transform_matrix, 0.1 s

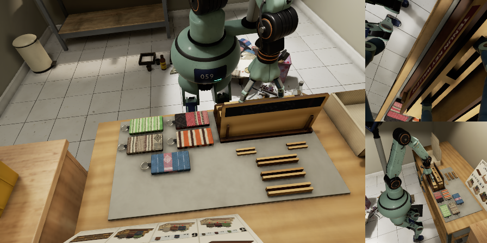R 312 118 80, -5 0 -100, 100 -1 -5, 132, tips 0 -70 146, 65 40 148, -65 39 148. Base. Camera 845 -143 612, -65 -1 -76, 9 99 -8
matrix: 0.010 0.999 -0.053 0.312 1.000 -0.010 0.000 0.118 -0.001 -0.053 -0.999 0.080; gripper: 0.132; thumb: 0.000 -0.070 0.146; index: 0.065 0.040 0.148; middle: -0.065 0.039 0.148
base: 0.000 0.000 0.000

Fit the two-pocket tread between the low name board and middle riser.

matrix: 0.010 0.999 -0.054 0.312 1.000 -0.010 0.003 0.120 0.002 -0.054 -0.999 0.079; gripper: 0.142; thumb: 0.000 -0.069 0.146; index: 0.080 0.043 0.141; middle: -0.079 0.042 0.141
